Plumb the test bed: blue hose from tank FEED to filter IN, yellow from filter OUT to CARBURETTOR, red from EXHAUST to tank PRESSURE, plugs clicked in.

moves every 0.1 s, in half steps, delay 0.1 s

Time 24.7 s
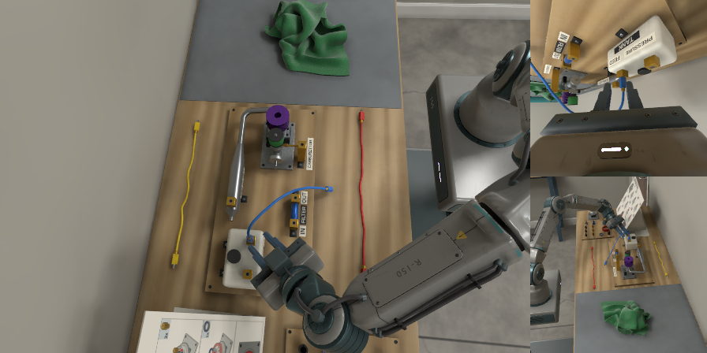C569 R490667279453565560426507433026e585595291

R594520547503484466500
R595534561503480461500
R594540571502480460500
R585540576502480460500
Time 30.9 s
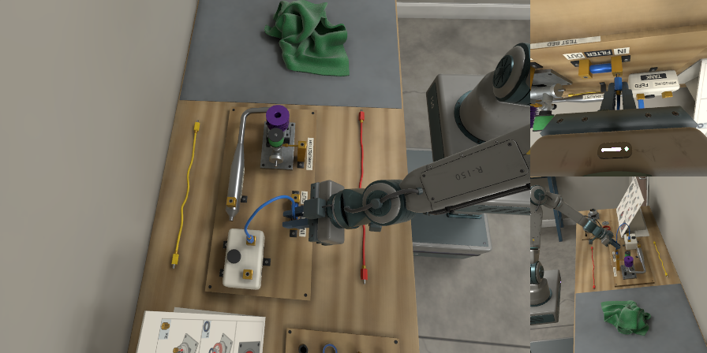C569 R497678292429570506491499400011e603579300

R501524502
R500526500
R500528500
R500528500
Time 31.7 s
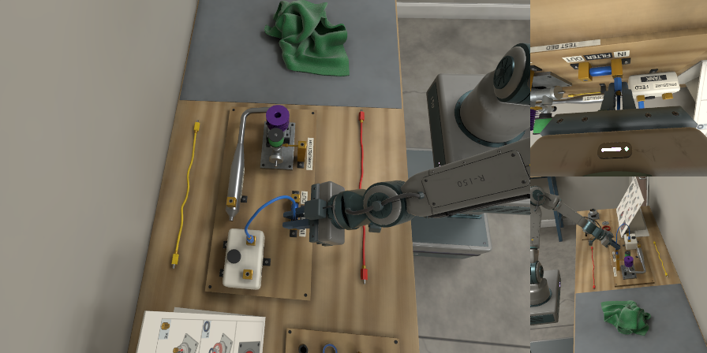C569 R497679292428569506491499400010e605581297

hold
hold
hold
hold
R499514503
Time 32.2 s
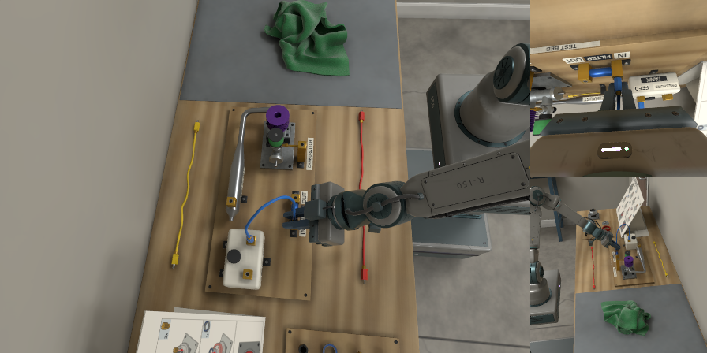C569 R497680291428569506491500400010e605581296

R499504503
R499496503
R499488503
hold
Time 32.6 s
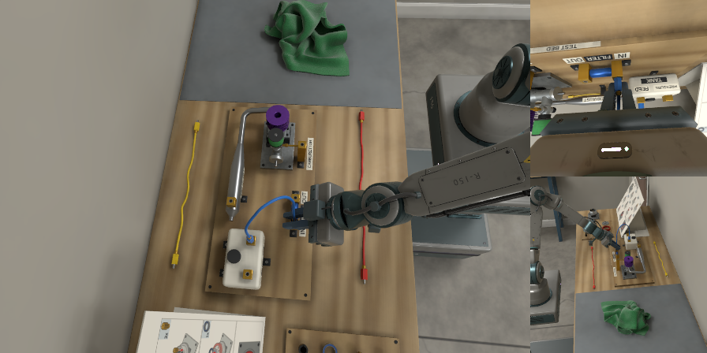C569 R497680291429571507491500400010e603579300

R501486502
hold
hold
R501498502500500500500
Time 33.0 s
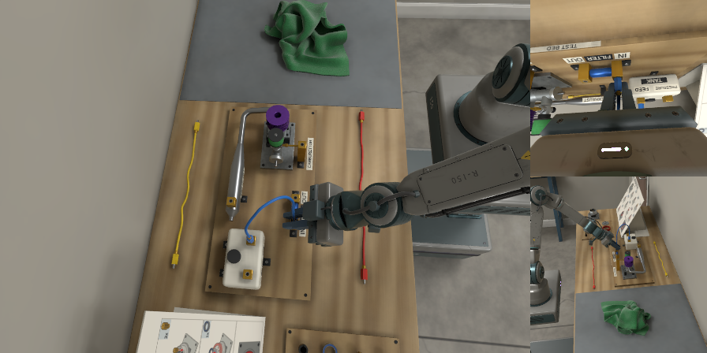C569 R497680291430571507491501400010e602579300

hold
hold
hold
hold
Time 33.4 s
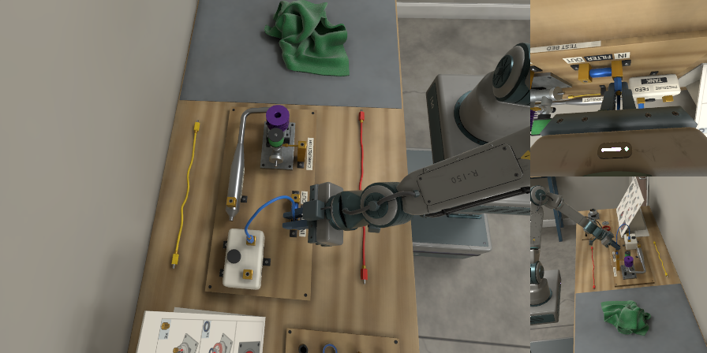C569 R497680291430571507491501400010e602579300

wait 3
R501500502500500500516
hold
R500500500
hold
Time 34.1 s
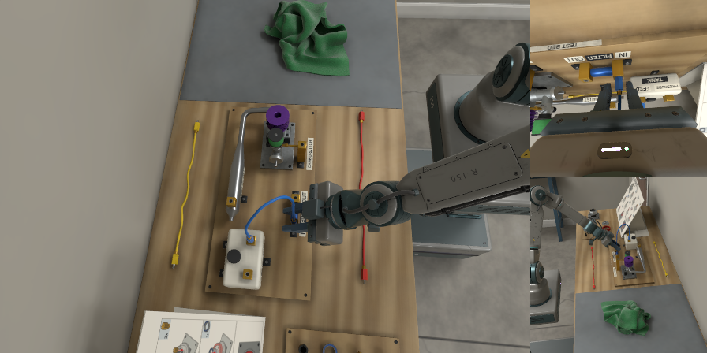C569 R497680292430571507491501400026e602579301

R503498498
R509486499
R519474501498500501500
R536468507495502496500
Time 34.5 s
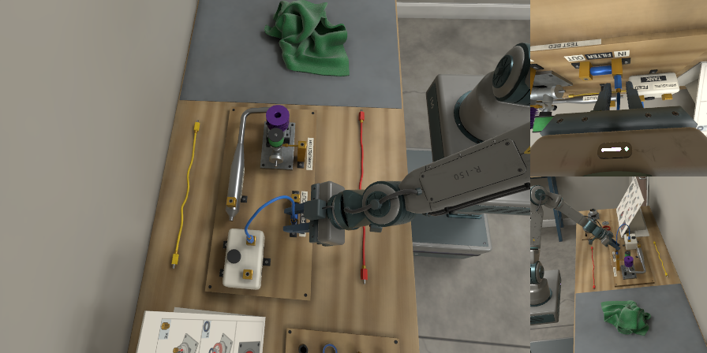C569 R498677292430571507491500400026e603576303

R548470516491504489500
R547472538481510479500
R539478551471516473500
R513480555467520471500e474466612
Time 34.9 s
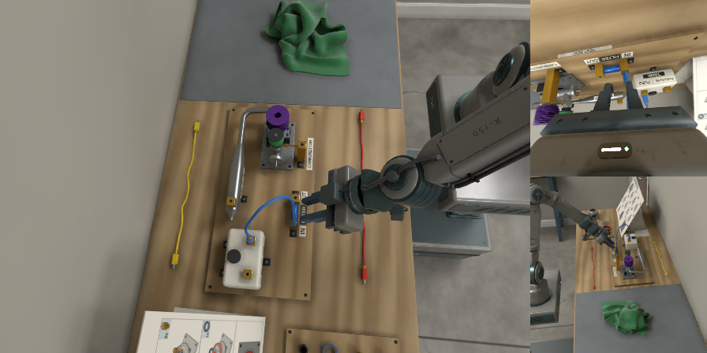C569 R508671298440580501483489402026e602565325

R490484554466522473500e470482584
R465486552465524476500e464492565
R441482550462526478500e454502548
R421480543458528480500e444512535
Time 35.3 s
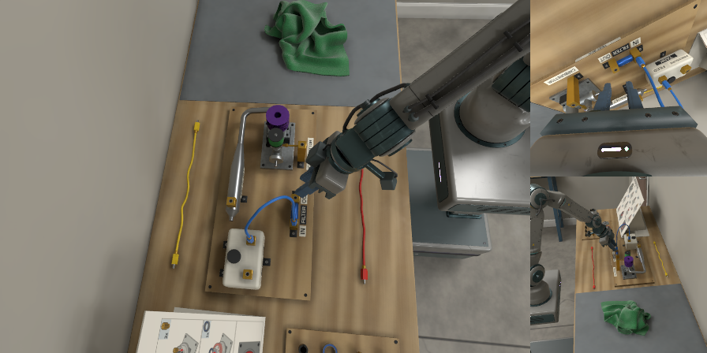C569 R502668309455588488463469412026e595563340

R402482534458530483500
R387484521457532486500
R379490507456532488500
R378498489455532489500
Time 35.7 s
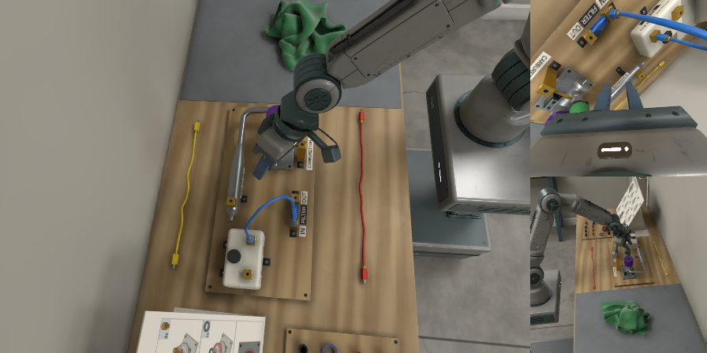C569 R479665314460586470441450436026e578569345

R384508470455532489500
R390518453453530486500
R401530437452528481500
R411538426451528475500
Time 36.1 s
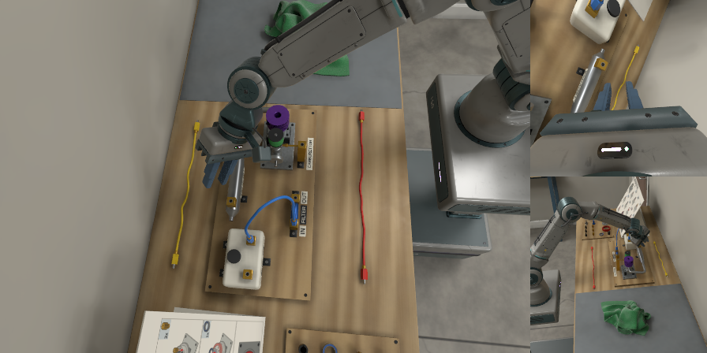C569 R454669303461576449422443474026e558584347

R425544418451526468500
R438546416455524461500
R449544419458522455500
R459540425461518453500
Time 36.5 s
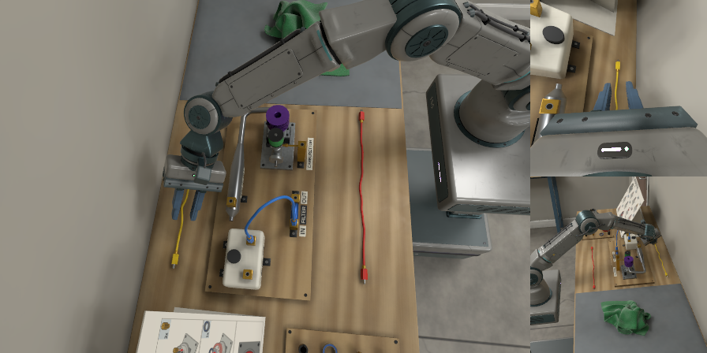C569 R441678286472567431406465505026e541606344

R466536437469514453500
R475530452477512460500
R485520467485508474500
R492510479492504486500
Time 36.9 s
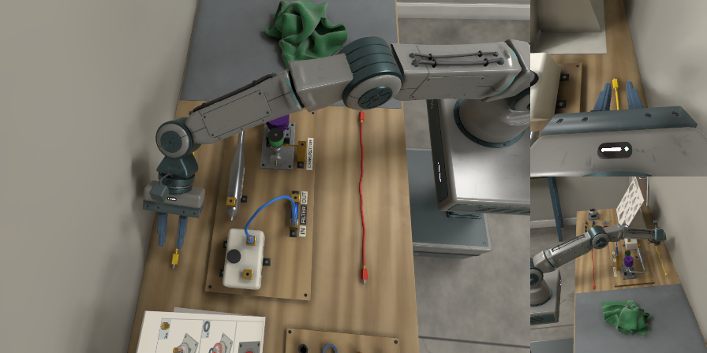C569 R436683278482562424402490515026e532629340

hold
hold
R500498500498500501500
hold
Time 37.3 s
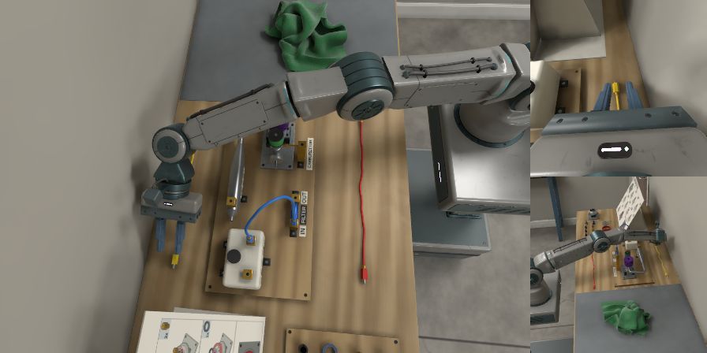C569 R436683277483561423402492516026e531632339

hold
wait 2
R500502500
R501506497
R501510495
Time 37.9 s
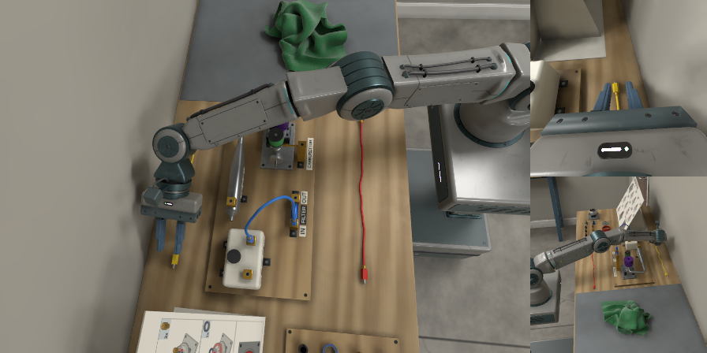C569 R436684276483561423402492516026e531633339

R502510492502500499500
R502510492
R500508493
R501510495
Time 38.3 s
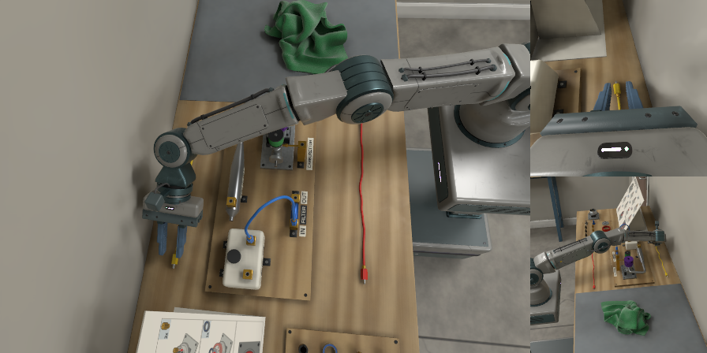C569 R436686275483562423402492516026e531634338

R501510495499500498500
R503510494
R502510492
R500508493
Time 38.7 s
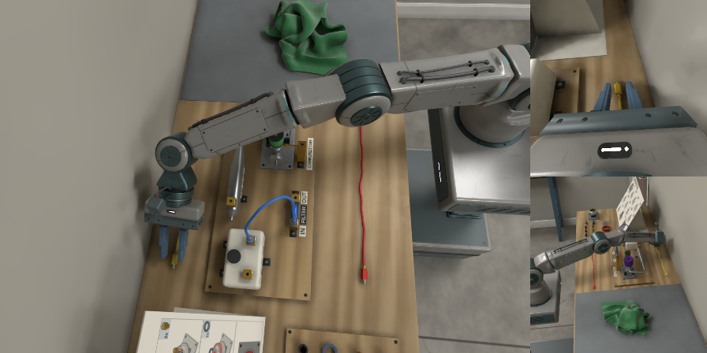C569 R436688274484561423401493516026e531635338

R501508497
R500510500502498499500
R500512500
R500514500500500500500
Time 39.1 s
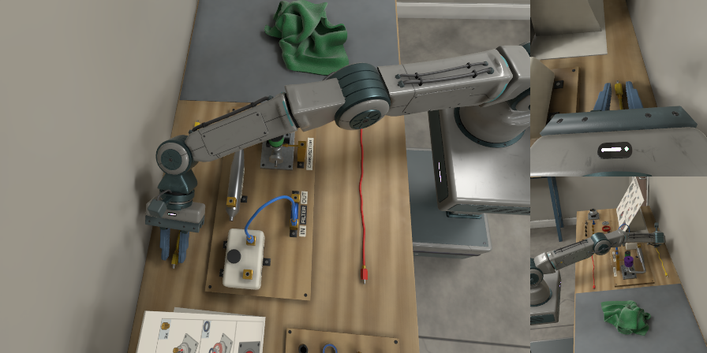C569 R436691273485562423401494515026e530639337

R500510500
R501510502
R500500500
hold
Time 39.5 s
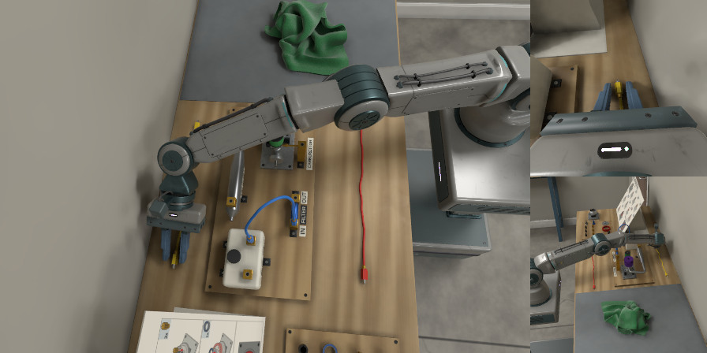C569 R436691273484561423401494515026e530638337

hold
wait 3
R502500499500500500474
hold
hold
